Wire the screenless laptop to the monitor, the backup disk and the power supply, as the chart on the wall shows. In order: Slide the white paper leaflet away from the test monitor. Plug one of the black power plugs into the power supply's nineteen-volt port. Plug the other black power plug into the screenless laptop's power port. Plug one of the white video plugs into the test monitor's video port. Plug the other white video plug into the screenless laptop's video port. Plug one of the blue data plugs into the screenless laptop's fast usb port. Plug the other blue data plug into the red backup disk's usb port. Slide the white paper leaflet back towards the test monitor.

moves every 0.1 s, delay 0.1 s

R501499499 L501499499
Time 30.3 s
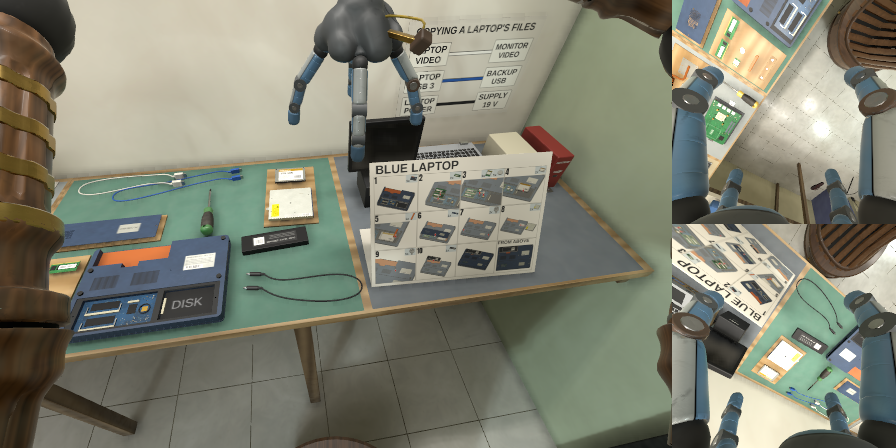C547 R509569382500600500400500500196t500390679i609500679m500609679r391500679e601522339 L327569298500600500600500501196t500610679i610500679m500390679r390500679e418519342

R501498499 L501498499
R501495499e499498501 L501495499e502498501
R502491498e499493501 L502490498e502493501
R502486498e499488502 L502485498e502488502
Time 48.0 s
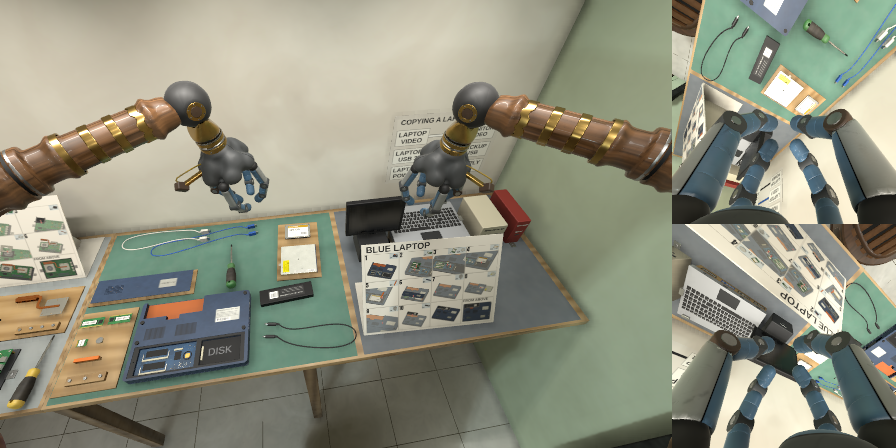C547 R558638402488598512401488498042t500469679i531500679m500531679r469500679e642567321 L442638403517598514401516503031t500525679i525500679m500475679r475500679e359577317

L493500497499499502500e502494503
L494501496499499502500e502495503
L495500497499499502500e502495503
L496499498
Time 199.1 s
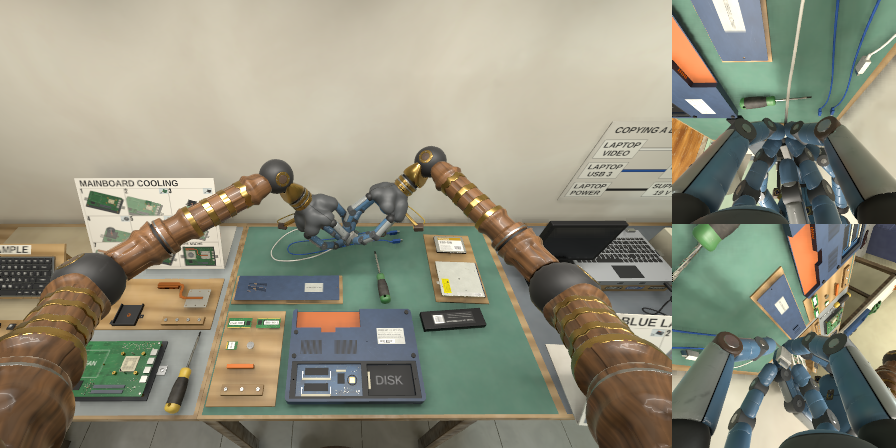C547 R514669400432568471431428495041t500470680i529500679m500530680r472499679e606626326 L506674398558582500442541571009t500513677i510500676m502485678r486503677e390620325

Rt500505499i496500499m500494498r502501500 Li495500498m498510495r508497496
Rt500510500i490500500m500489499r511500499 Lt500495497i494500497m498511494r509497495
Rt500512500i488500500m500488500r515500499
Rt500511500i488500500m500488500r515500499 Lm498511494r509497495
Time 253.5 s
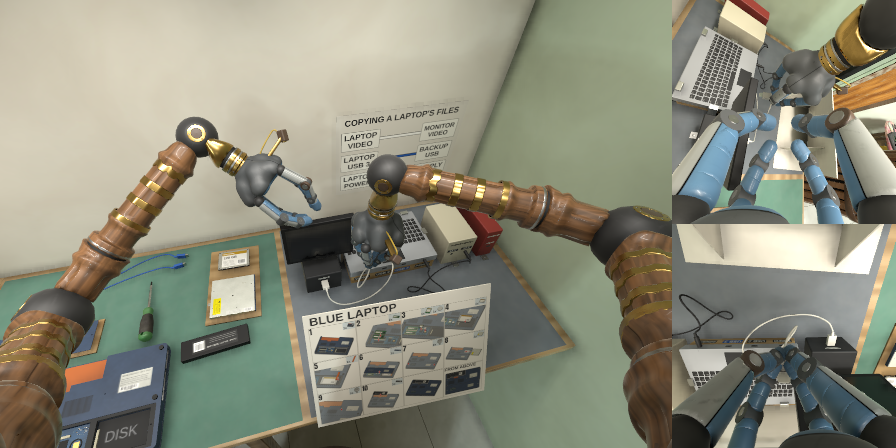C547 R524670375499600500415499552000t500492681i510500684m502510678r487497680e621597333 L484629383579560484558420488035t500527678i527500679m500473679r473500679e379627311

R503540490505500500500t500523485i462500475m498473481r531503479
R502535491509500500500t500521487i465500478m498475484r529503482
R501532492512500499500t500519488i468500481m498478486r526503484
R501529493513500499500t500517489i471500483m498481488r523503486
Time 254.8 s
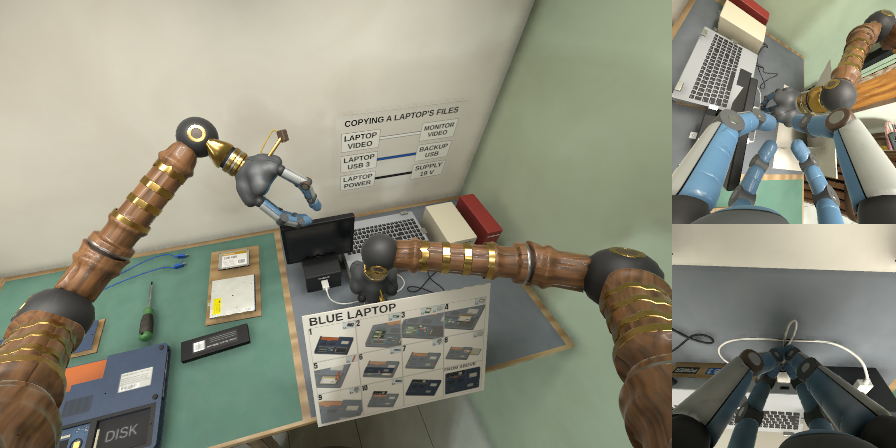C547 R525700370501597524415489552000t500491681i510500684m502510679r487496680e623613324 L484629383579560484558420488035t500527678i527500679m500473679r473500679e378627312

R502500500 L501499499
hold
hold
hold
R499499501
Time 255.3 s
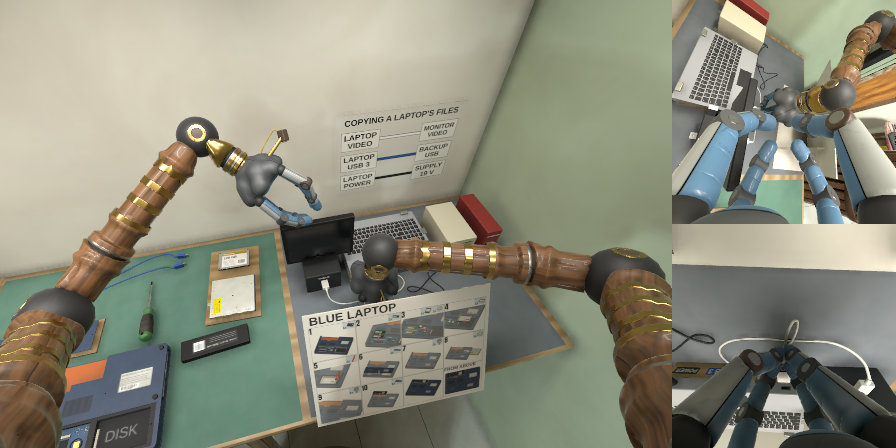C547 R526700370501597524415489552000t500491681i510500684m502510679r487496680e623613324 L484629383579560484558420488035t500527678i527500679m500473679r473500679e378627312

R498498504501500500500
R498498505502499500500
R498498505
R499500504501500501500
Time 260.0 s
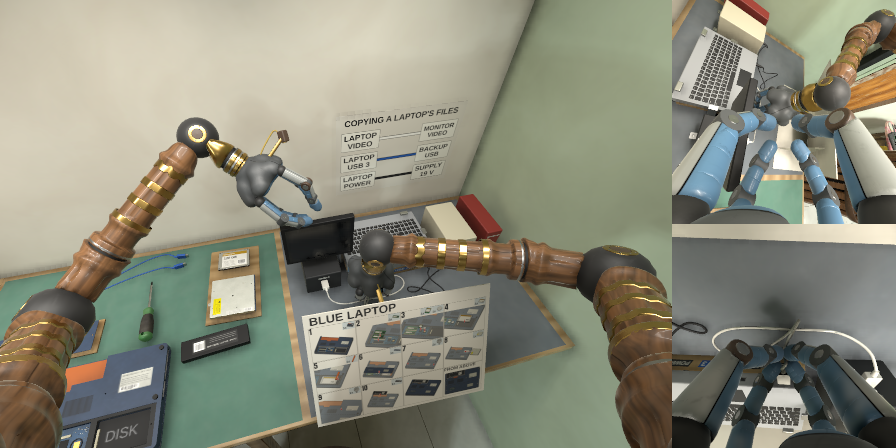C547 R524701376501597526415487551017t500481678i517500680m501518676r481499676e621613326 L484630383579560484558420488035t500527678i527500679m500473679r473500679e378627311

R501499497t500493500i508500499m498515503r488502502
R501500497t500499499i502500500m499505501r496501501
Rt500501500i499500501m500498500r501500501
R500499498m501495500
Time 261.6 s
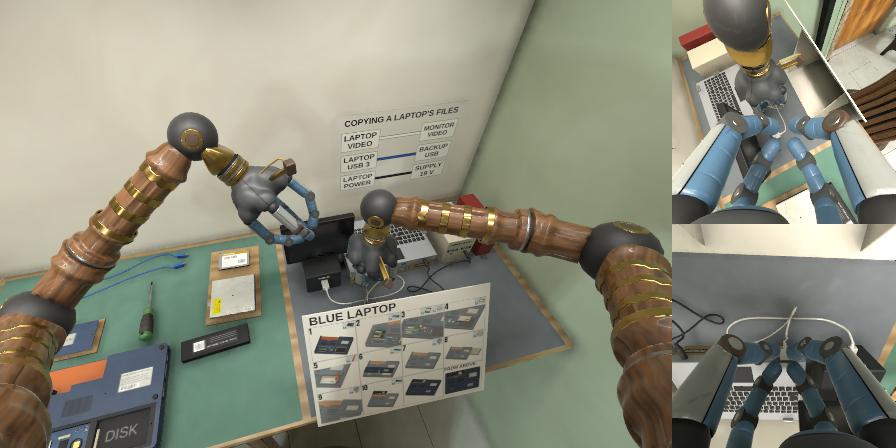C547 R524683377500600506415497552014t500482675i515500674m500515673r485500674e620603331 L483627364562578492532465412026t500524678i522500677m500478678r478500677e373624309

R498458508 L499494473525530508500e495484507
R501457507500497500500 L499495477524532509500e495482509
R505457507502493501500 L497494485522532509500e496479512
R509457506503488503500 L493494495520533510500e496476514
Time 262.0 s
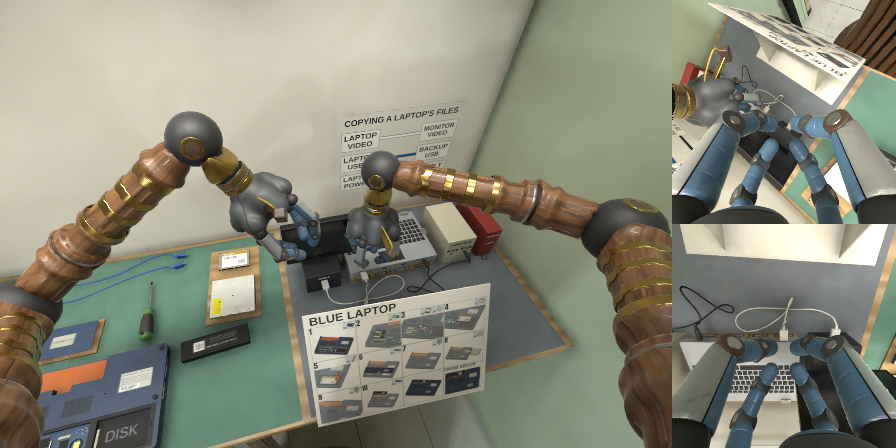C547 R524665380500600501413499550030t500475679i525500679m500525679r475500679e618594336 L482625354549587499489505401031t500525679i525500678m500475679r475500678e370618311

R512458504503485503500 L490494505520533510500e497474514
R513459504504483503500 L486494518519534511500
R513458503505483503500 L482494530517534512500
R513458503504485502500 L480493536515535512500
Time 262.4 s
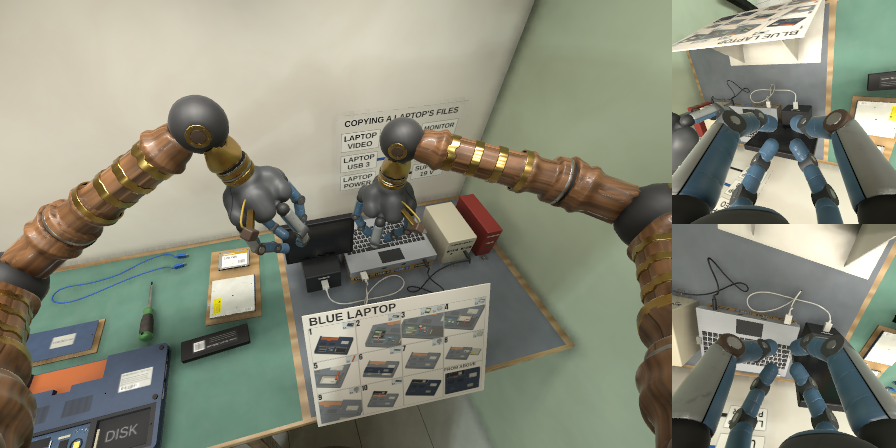C547 R528647383494600506404493528031t500475679i525500679m500525679r475500679e625585334 L476623360535594504440526424031t500525679i525500678m500475679r475500678e368607316

R513458503503487502500e512478494 L480493537515536513500e502467516
R513459503503488502500e512478494 L480494538514536514500e502466515
R512460503504489501500e510481494 L480494537512534513500e502467513
R511466502503490501500e507485495 L484494530509529511500e499461510
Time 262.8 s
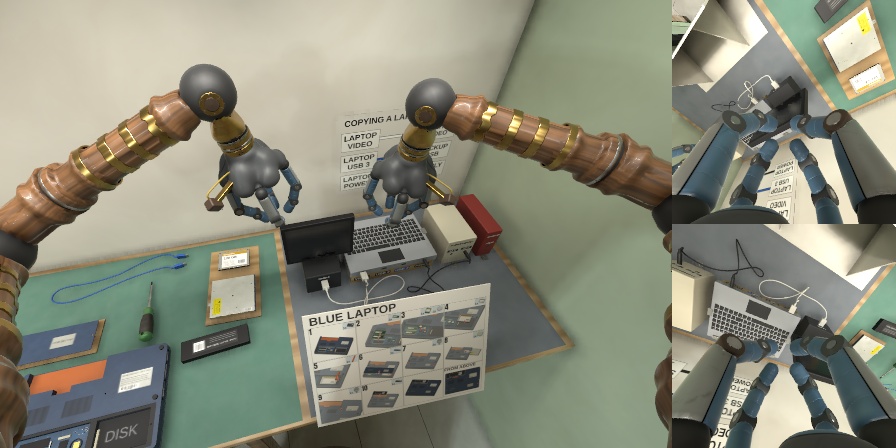C547 R534629385490599510401489508031t500475679i525500679m500525679r475500679e632575330 L466621376520598508406521473031t500525679i525500678m500475679r475500678e368593322

R508474501502492501500 L488495522507521509500e498463507
R504486500 L493497512505511505500e499480503
R501496499
L499499499501500500500
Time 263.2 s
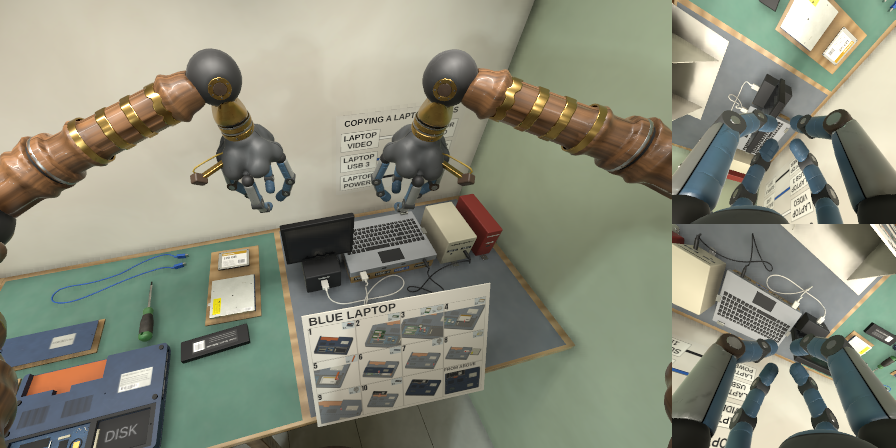C547 R536620386487598512401488498031t500475679i525500679m500525679r475500679e635570328 L461619385512599512401512500031t500525679i525500678m500475679r475500678e367580325

hold
hold
hold
B499503501
B496514506
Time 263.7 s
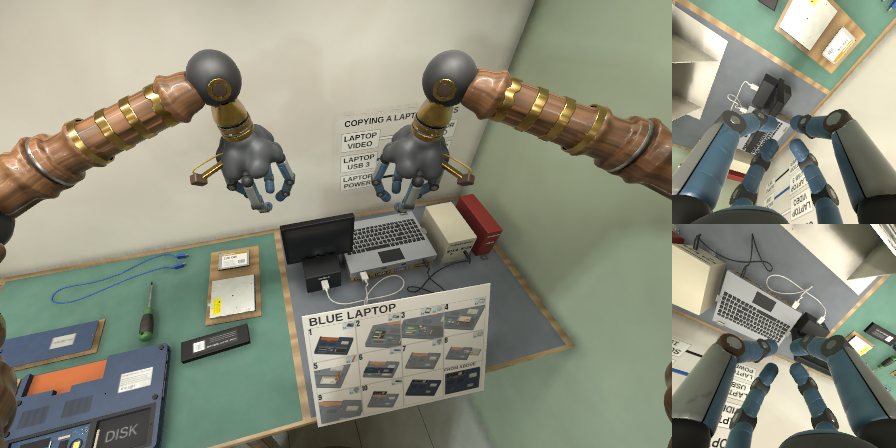C547 R536620386488599512401488498031t500475679i525500679m500525679r475500679e635570328 L461620385512598512401512500031t500525679i525500678m500475679r475500678e367580325

B492528514
B489541520
L491500497500500499500 B486550524
B484554526
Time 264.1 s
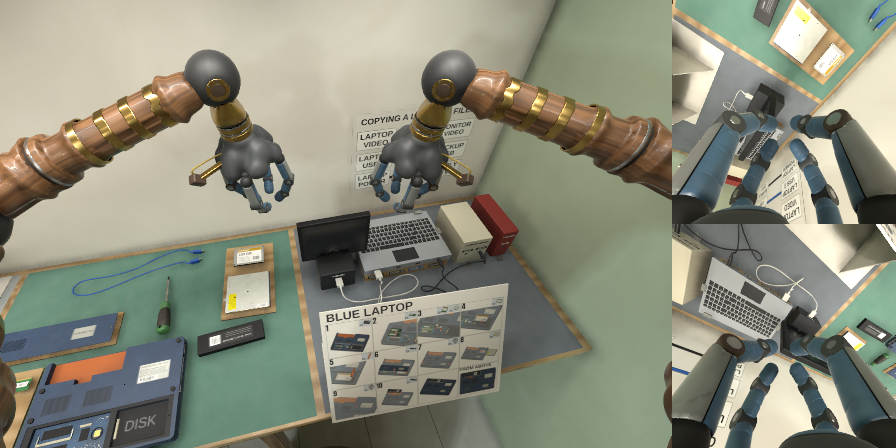C547 R535620385487598512401487498031t500475679i525500679m500525679r475500679e631570327 L460619385511599512401511500031t500525679i525500678m500475679r475500678e363579324

B485551525
B487544522
B490534516
B494520510
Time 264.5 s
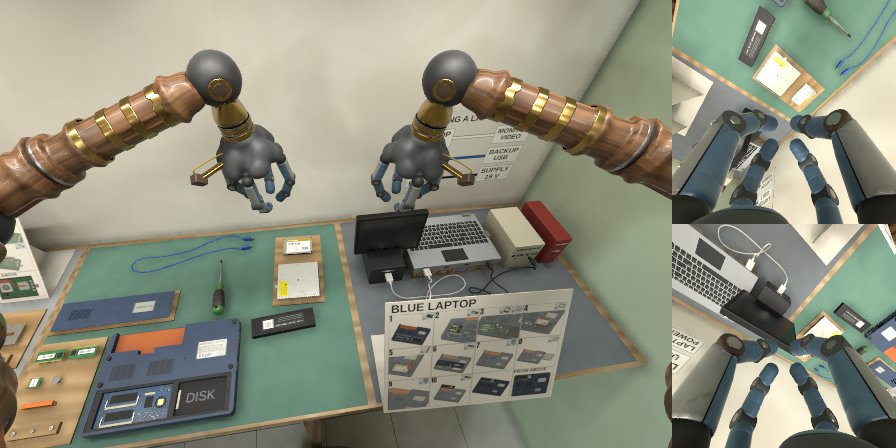C547 R537619386488599512401488499031t500475679i525500679m500525679r475500679e637570328 L462620385513598512401513500031t500525679i525500678m500475679r475500678e370580325

L505499500 B498508505
B500510506
B500523510
B499537515
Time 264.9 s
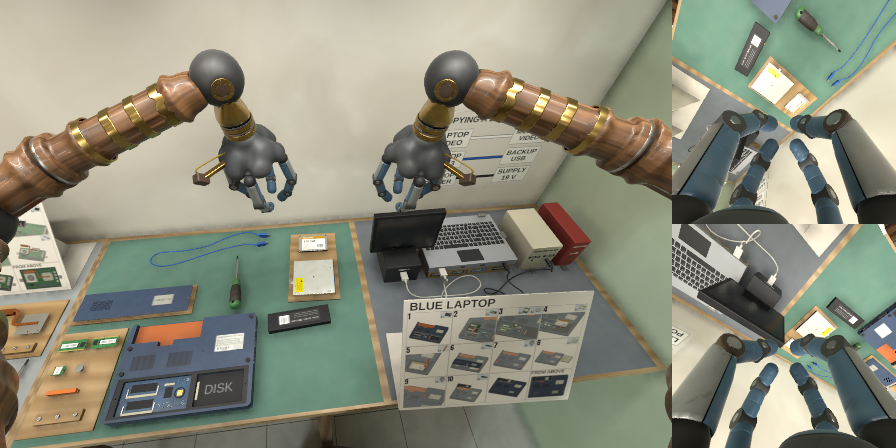C547 R537620386487598512401487499031t500475679i525500679m500525679r475500679e634570328 L462620385512599512401512500031t500525679i525500678m500475679r475500678e367579326

B498548520
B497554523
B497554523
B498549521
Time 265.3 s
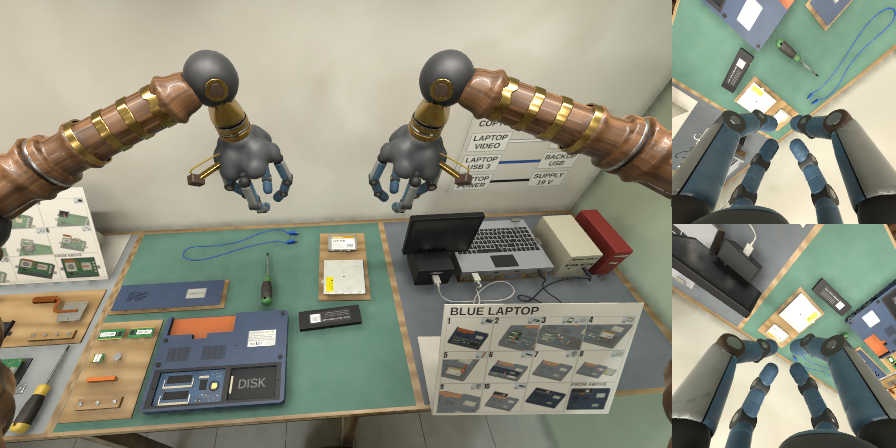C547 R535620385488599512401488498031t500475679i525500679m500525679r475500679e634570328 L460620385512599512401512500031t500525679i525500678m500475679r475500678e366580324

B499541518
B499529513
B499515507
hold
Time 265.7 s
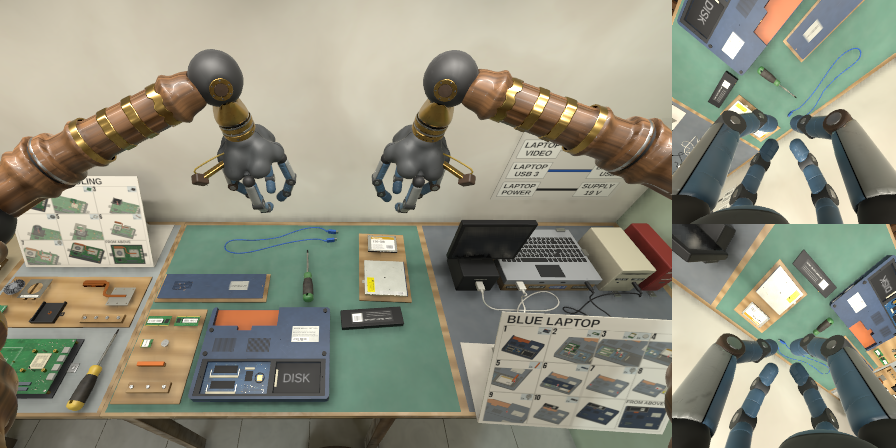C547 R538620386488599512401488499031t500475679i525500679m500525679r475500679e637570327 L463620385513598512401513500031t500525679i525500678m500475679r475500678e369579325

hold
hold
hold
hold
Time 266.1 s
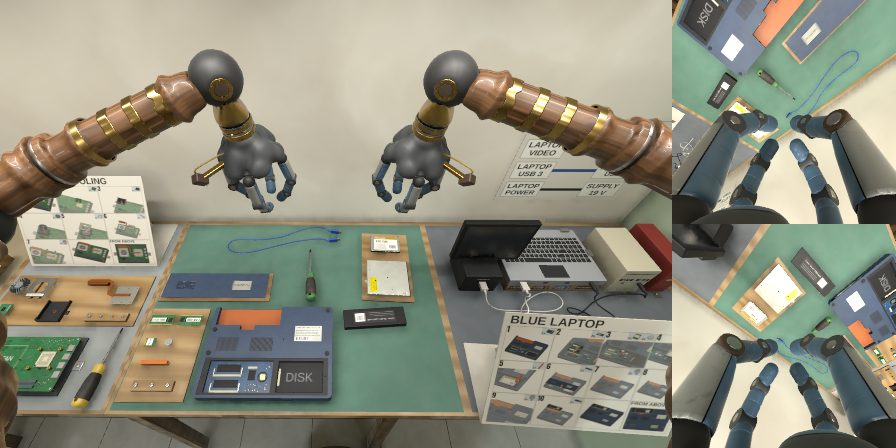C547 R537620386487599512401487499031t500475679i525500679m500525679r475500679e634570328 L462619385512599512401512500031t500525679i525500678m500475679r475500678e366579325

hold
hold
hold
hold
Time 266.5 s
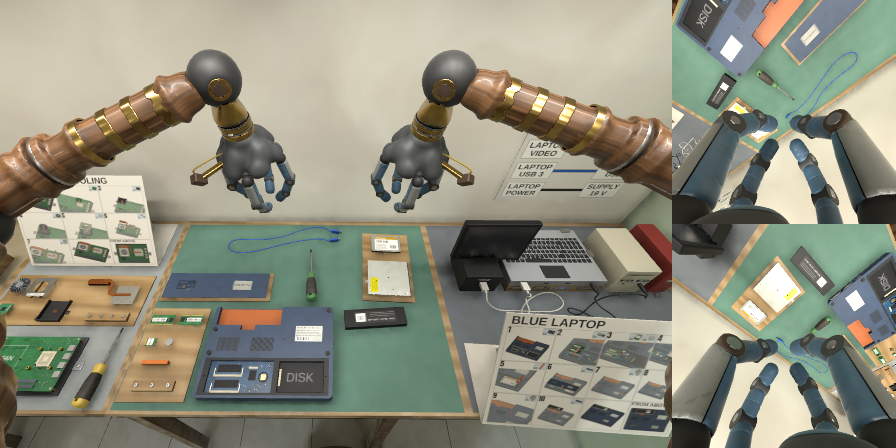C547 R536620386488599512401488499031t500475679i525500679m500525679r475500679e635570328 L462620385512599512401512500031t500525679i525500678m500475679r475500678e367580325

R501499499
L503506503500502501500
L508518510500505502500
L515533519499509503500
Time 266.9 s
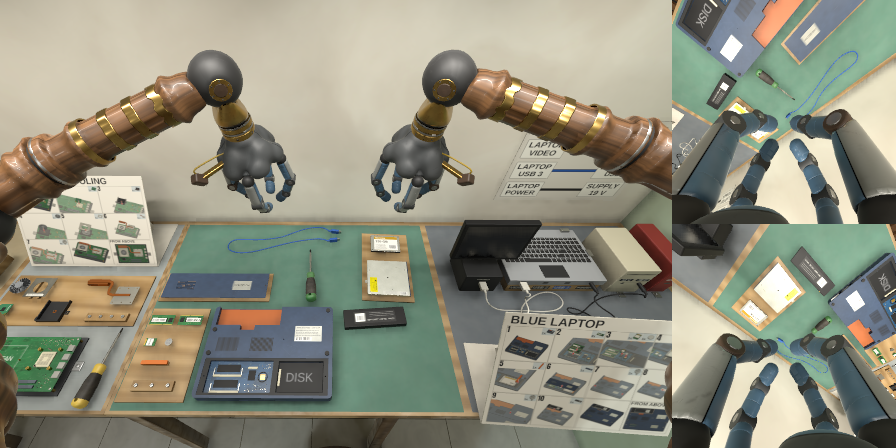C547 R536620386488599512401488499031t500475679i525500679m500525679r475500679e635570328 L462621386512599512401512501031t500525679i525500678m500475679r475500678e368580326

R500500499 L521545526499513503500
L523552531499515504500e533514521
L524554531499515505500e537512522
L524553531500515504500e540514521
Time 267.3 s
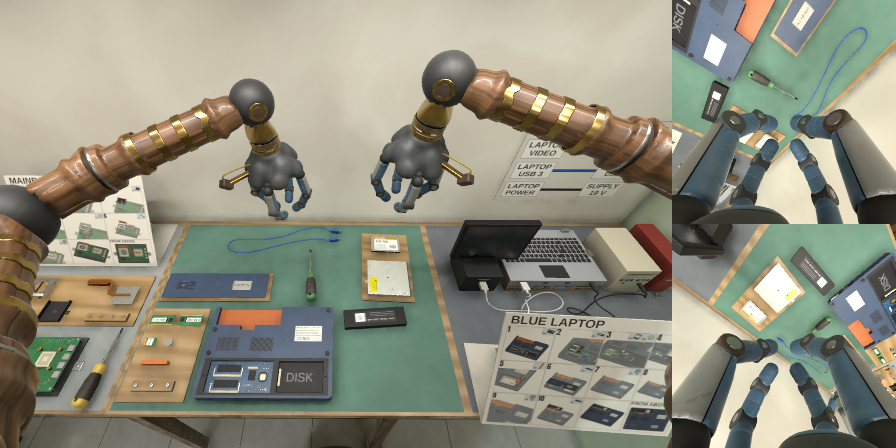C547 R536620386488599512401488499031t500475679i525500679m500525679r475500679e635570328 L470639397509599507402507519031t500525679i525500678m500475679r475500678e379586333

L524552531500514503500e542516519
L524553531500513503500e546516518
L524553531500512503500e549517516
L524553531500512503500e553517514
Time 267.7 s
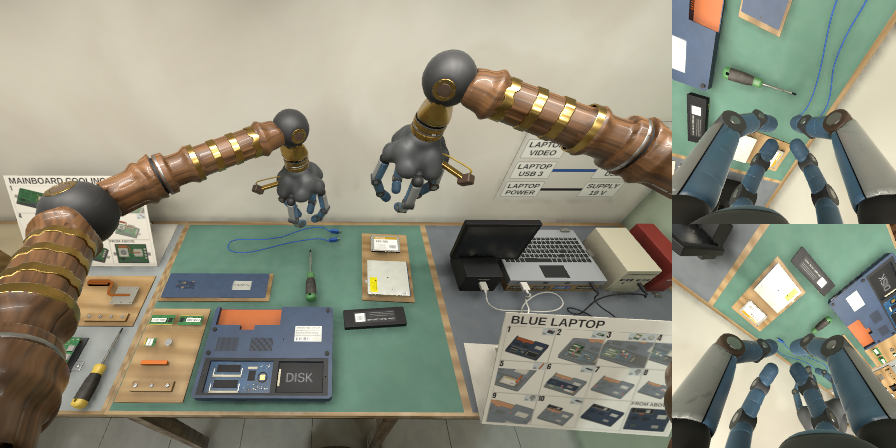C547 R536620385488599512401488499031t500475679i525500679m500525679r475500679e635570328 L480663411504600502408503539031t500525679i525500678m500475679r475500678e397592341

L523552530500511502500e556516512
L521546527501510502500e555514509
L517537522501508501500e551512506
L511525515502505501500
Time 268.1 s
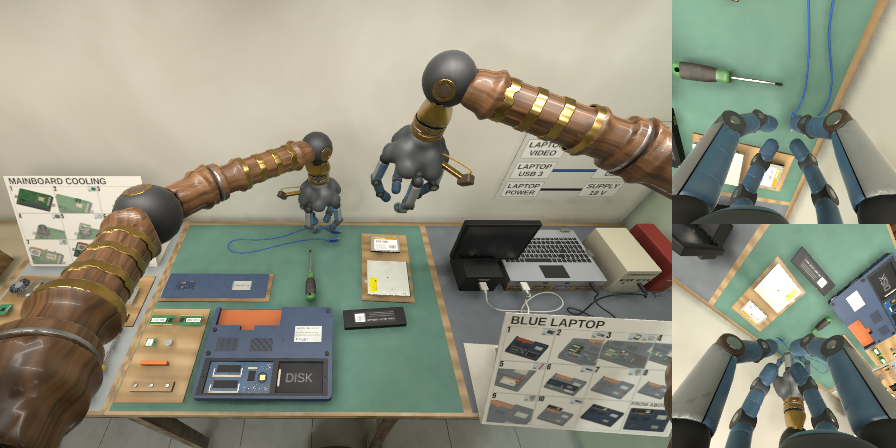C547 R536620385488599512401488499031t500475679i525500679m500525679r475500679e634570327 L490686424501600499416501554031t500525679i525500678m500475679r475500678e420598347

L504510506
L500501500502501500500
hold
hold
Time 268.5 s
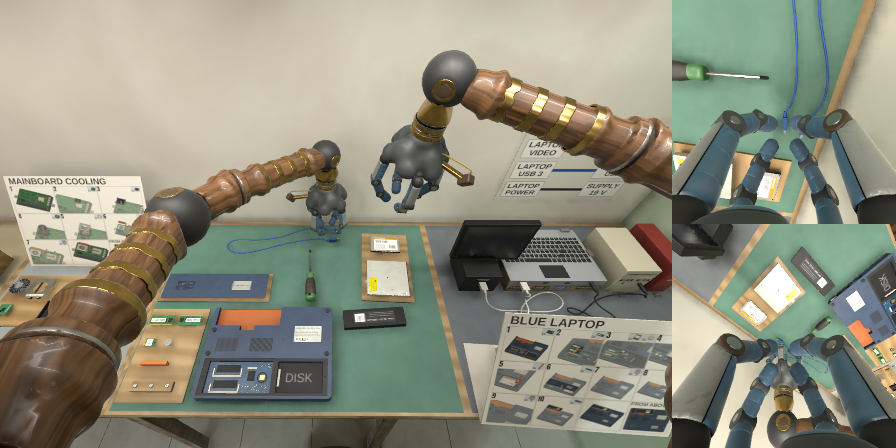C547 R536620385488599512401488499031t500475679i525500679m500525679r475500679e634570327 L493693428500600500419500559031t500525679i525500678m500475679r475500678e429600348

L498506500501504500500
L498515501500509500500
L497523501500514499500
L497525501501516499500
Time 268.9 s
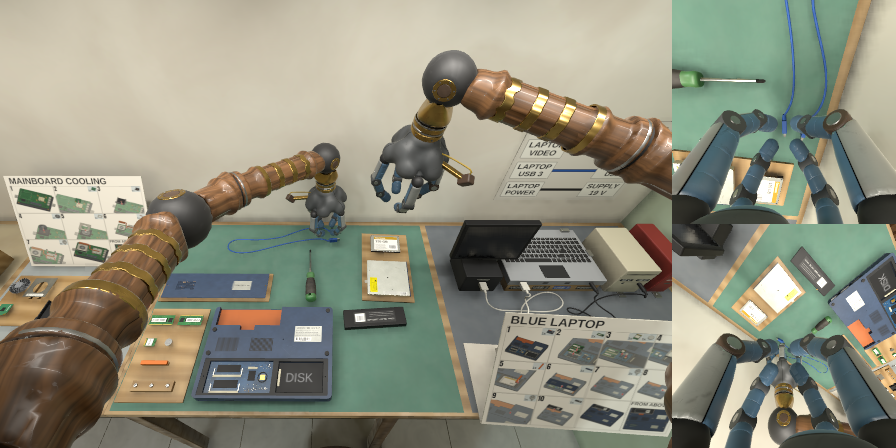C547 R536620385488599512401488499031t500475679i525500679m500525679r475500679e634570327 L492696429499600500423500564031t500525679i525500678m500475679r475500678e430602347

L496523500501512500500
L497516500501506500500
L498512499
L499510498501501500500
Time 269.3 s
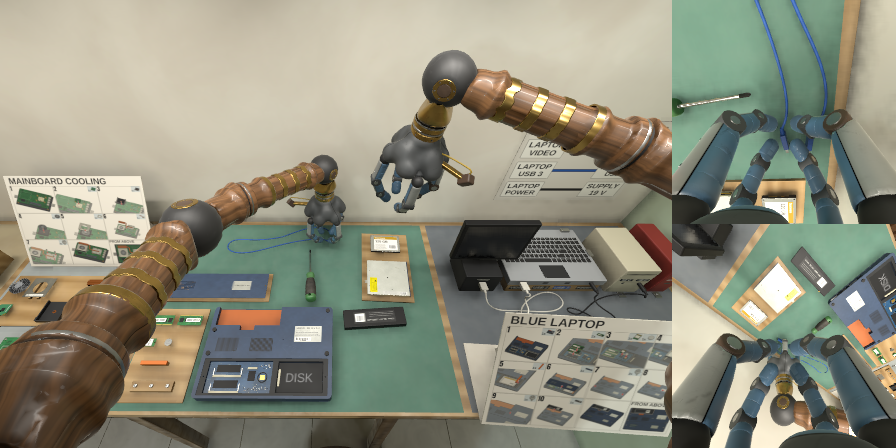C547 R536620385488599512401488499031t500475679i525500679m500525679r475500679e634570327 L491706429500600500436500576031t500525679i525500678m500475679r475500678e434606346

L499508498
L499505499
hold
hold
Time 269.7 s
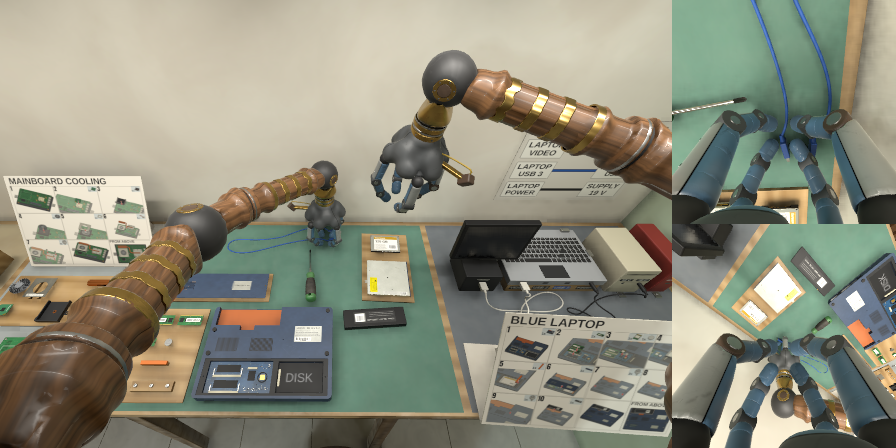C547 R536620385488599512401488499031t500475679i525500679m500525679r475500679e634570327 L491710429500600501436500577030t500525679i525500678m500475679r475500678e435608345

Lm500499500
hold
Lt500495500i496500500m500505500r505500500
Lt500489500i490500500m500511500r510500500
Lt500488500i489500500m500512500r512500500
Lt500498499i497500499m500503499r503500499
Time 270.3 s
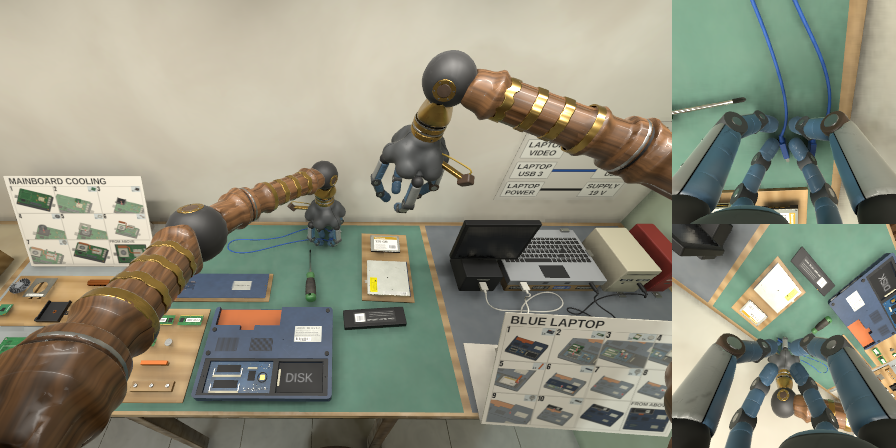C547 R536620385487599512401488499031t500475679i525500679m500525679r475500679e634570327 L491710430500600501436499577022t500520679i522500679m500479679r479500679e435608345

Lt500493496i490500495m500511494r511499494
Lt500489494i484500492m499519490r518499490
Lt500487494i483500491m499520490r520499490
Lt500491496i489500494m498516492r514497493
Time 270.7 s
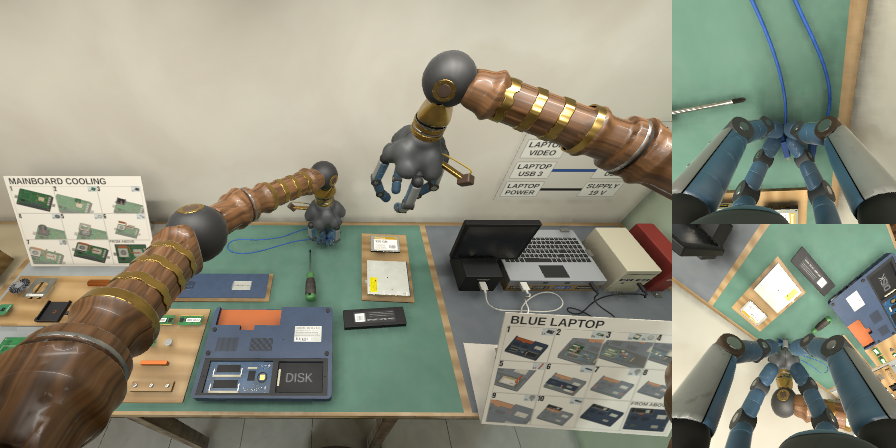C547 R536620385487599512401488499031t500475679i525500679m500525679r475500679e634570327 L491710430500600501436500577008t500513677i512500676m502485678r486503677e435608345

Lt500494497i491500495m498513493r512497494
Li492501496m497511494r511497494
hold
hold
hold
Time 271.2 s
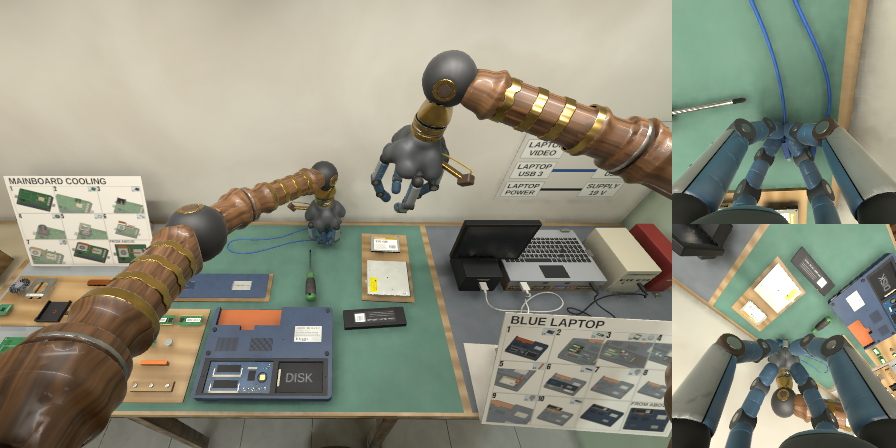C547 R536620385487599512401488499031t500475679i525500679m500525679r475500679e634570327 L491710430500600501436499577006t500512678i511500677m503487678r487503678e435608345

hold
L497499498
hold
hold
hold
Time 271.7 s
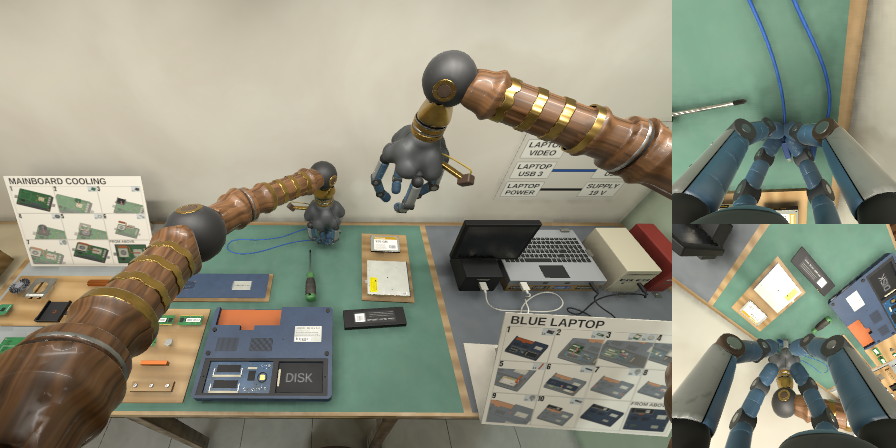C547 R536620385487599512401488499031t500475679i525500679m500525679r475500679e634570327 L491710429500600501436499577006t500512678i511500677m503487678r487503678e435608345

R497504504498499505500t500496500i504500500m500504500r496500500 L499494496e502496502
R496509510496498511500t500494500i507500500m500507500r493500500 L499489493e495494502
R495514515494497516500r494500500 L499484491t500493496i491500495m497512493r512497493
R493518519493496520500t500497500 L499482488t500494497i492500496r511497494
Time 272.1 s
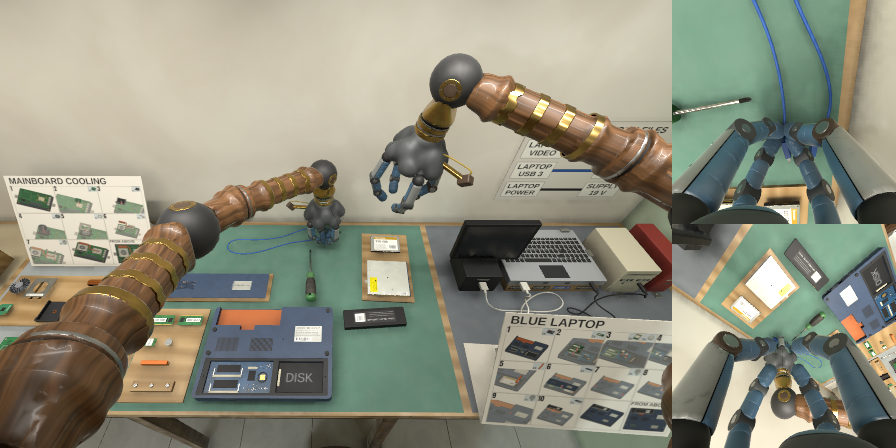C547 R535623389477597507403477497040t500470679i529500679m500529679r471500679e635575326 L491707428500600501436499577006t500512678i511500677m503486678r487503678e432607346

R491520520492495521500 L499480487t500493496i491500495r512497493
R491520521492495522500 L499478487499500498500t500492495i489500493m497514492r514497492
R491520521492496522500 L500468481499499491500t500491495i488500493m497516491r516497491
R491521520492496522500e480537502 L500458474499497483500t500490494i487500492m497517490r517497490e447500488
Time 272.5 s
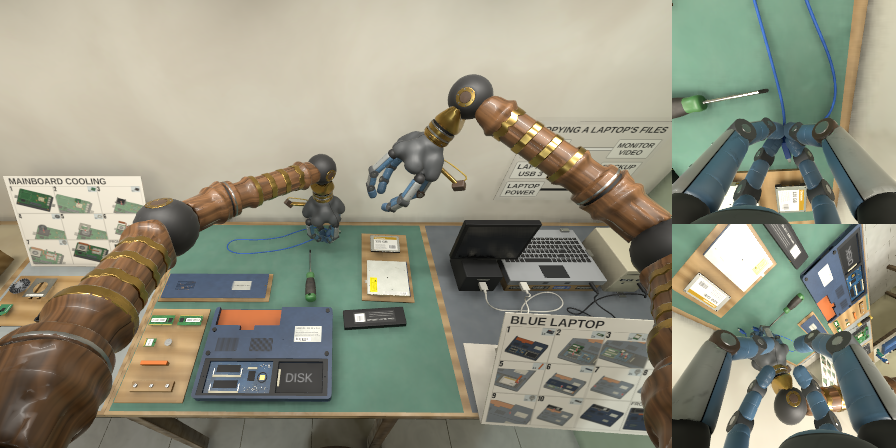C547 R530631398447584492416447495044t500468679i532500679m500532679r468500679e632594324 L491698422502600501436501577005t500511677i511500677m503487678r487503678e423605345

R489521518493496522500 L498451469498496478500e441506480
R487521515494497520500 L499448467497497476500e446513474
R480524508495498514500 L501448467497497475500e453517471
R472527501498499507500 L502451469497497476500e461520470
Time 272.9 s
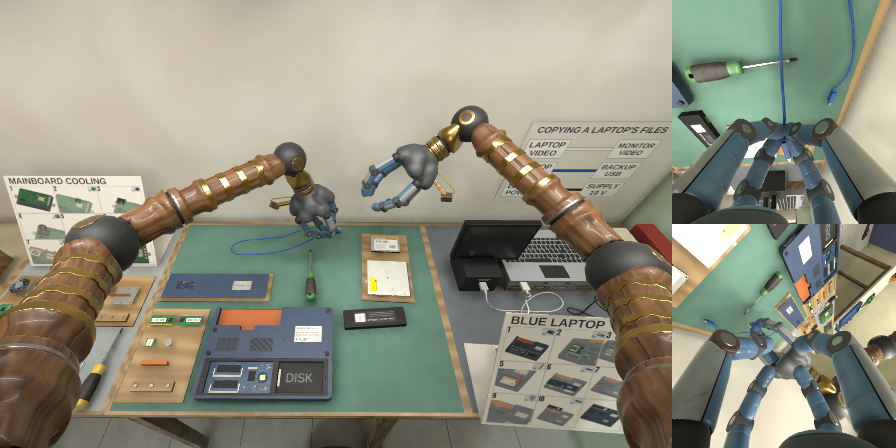C547 R525640405425563479436423499044t500468679i532500679m500532679r468500679e624609325 L493677409533594501436522573005t500511677i511500676m503487678r487503678e397607336

R471524496 L501459474497498480500e473520474
R477517494500501500500 L501469480497499484500e484517481
R488508495 L502483489
L501494496498500496500
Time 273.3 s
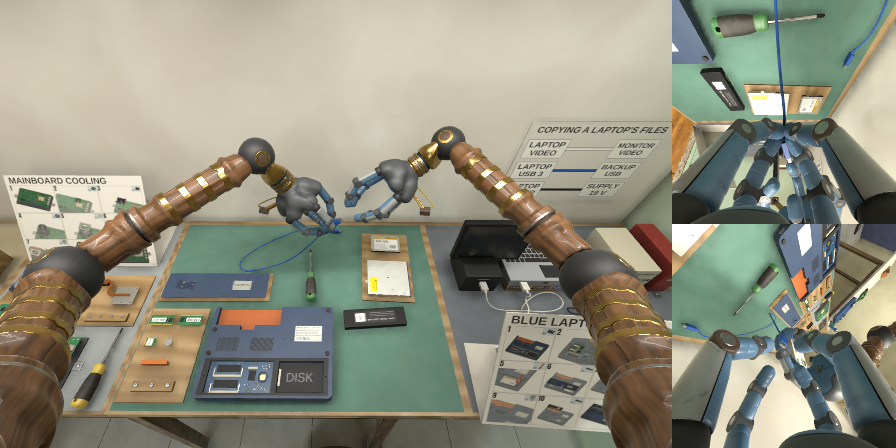C547 R514649404423559478439421500044t500468679i532500679m500532679r468500679e617616326 L494660400556583501441539571005t500511677i511500676m503487678r487503678e383614325

Lt500492496i490500494m497514492r514497492
Lt500494497i492500496m497511494r511497494
L500499499500500500500
Lm497512494r512497494
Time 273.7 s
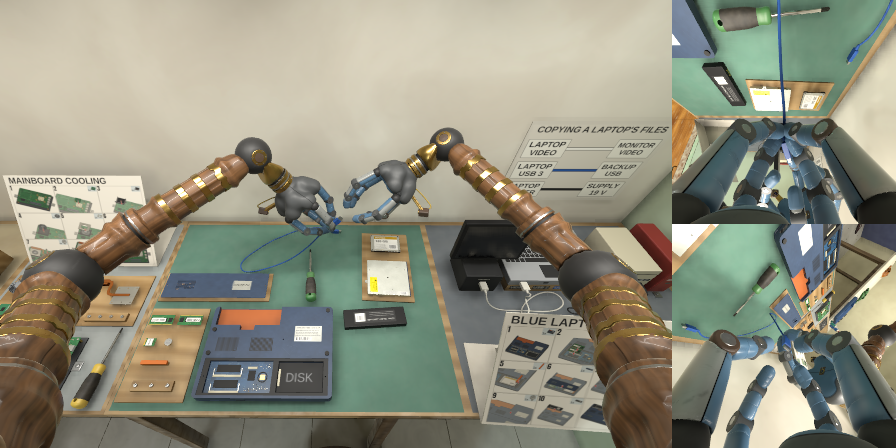C547 R514649404423559478439421500044t500468679i532500679m500532679r468500679e616617326 L494660399558582500442541570005t500511678i511500677m503486678r487503678e382615323

R498499498
hold
R498499499 Li491500495
hold
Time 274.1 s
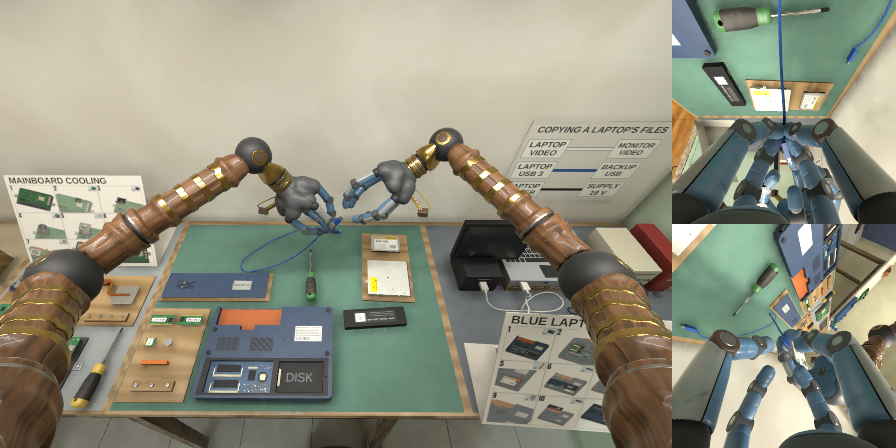C547 R514649404423560478439421500044t500468679i532500679m500532679r468500679e616617326 L494660399558582500442541570006t500511678i511500677m503486679r487503678e383615324

Lt500493496
hold
R497501498498501500500t500505500i495500500m500495500r505500500
R489505497494502498500 Lm497513493
R482510495492502496500t500505500i495500500m500495500r505500500
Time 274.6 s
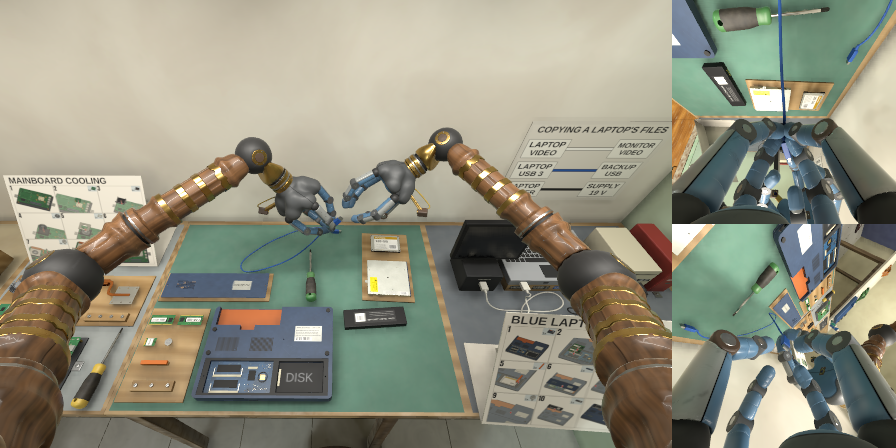C547 R513649404423559478439421501042t500469679i531500679m500531679r469500679e615617326 L494660399558582500442541570006t500511678i511500677m503486679r487503678e383615324

R479513494492502496500t500502499i497500499m500497499r503500499
R481512494495502498500t500508496i489500495m500489495r511500495
R486509495498501499500t500502499i497500499m500498499r503500499
R492505496t500506498i490500496m500491496r510500496
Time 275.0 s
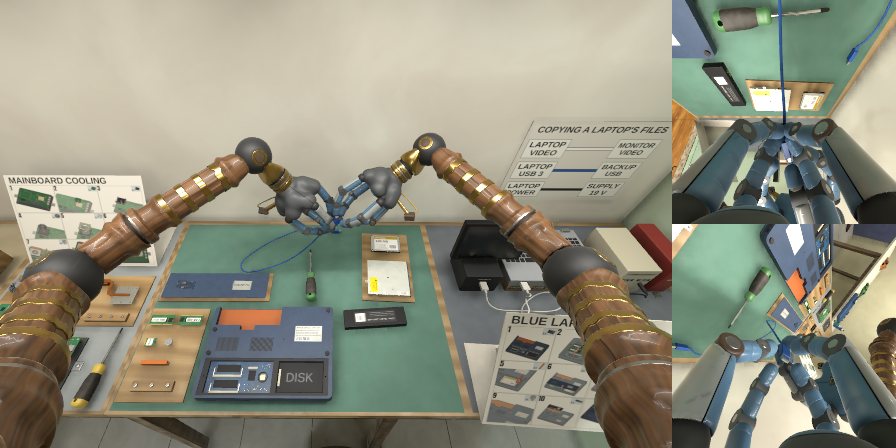C547 R505655402425560474436424511029t500476678i524500678m500524678r476500678e610618329 L495660399558582500442541570006t500511678i511500677m503486679r487503678e383615323

Rt500510495i485500492m500486492r515500492
Rt500512494i483500490m500483491r518500490
Rt500493503i510500505m499509505r491501505
Rt500490506i515500508m499513508r485501508
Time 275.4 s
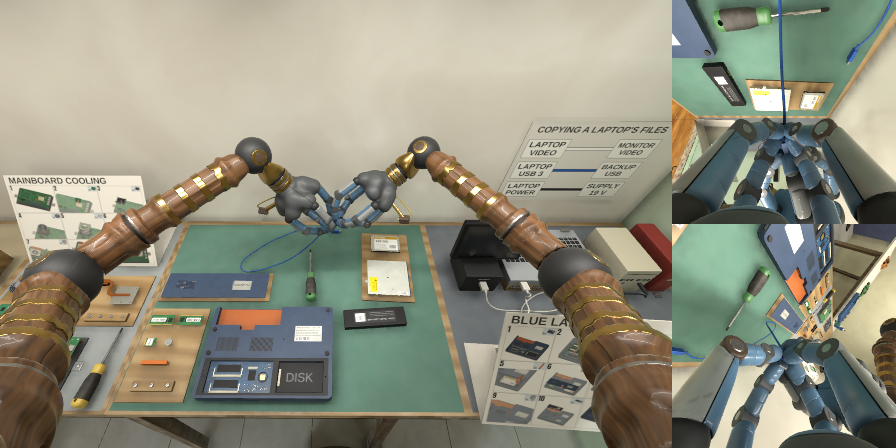C547 R503656401425560474435425512012t500483674i512500672m501515673r488499672e609619329 L495660399558582500442541570005t500511678i511500677m503486679r487503678e383615324

Rt500489506i516500508m499514508r483501508
Rt500497502i506500503m499508504r487502506 Lr513497493
Rt500501499i500501500r498500501 Lr512497493
Rt500506498i496501499m500496499r506500498
